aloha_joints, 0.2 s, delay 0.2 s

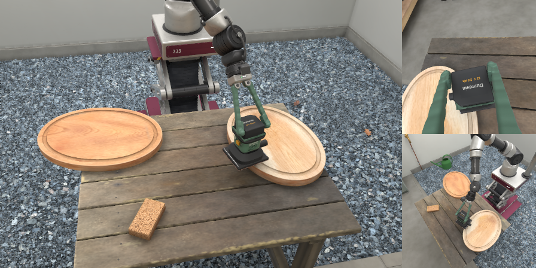R joints 28 51 44 110 -131 25 -74, 698 65 199, 66 13 -74, 19 -98 0, 71. Torso joints 86. Camera 1441 -301 856, -74 21 -65, 25 97 2
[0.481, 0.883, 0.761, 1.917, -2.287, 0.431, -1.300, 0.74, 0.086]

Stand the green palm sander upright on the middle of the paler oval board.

[0.369, 0.865, 0.826, 2.056, -2.283, 0.618, -1.158, 0.64, 0.086]
